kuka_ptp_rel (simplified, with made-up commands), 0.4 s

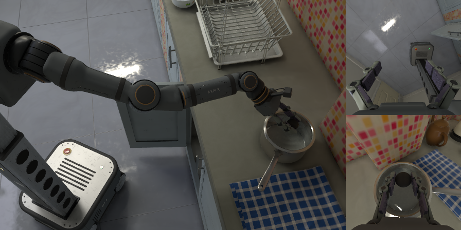R joints 21 67 39 13 -52 -117, 347 -927 543, 0 -82 -58, -100 0 0, 38. L joints 0 136 118 133 -70 20, 402 336 703, 0 0 -100, 0 -100 0, 106. Torso joints 702. Camera -321 -836 1477, 48 26 -84, 43 -90 -3

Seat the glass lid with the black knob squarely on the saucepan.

R: PTP_REL {A1 1.17, A2 -0.72, A3 -1.39, A4 -1.02, A5 0.87, A6 -0.39}
R: GRIP(28.4)
L: PTP_REL {A1 0.00, A2 0.21, A3 0.06, A4 0.16, A5 0.10, A6 -0.02}
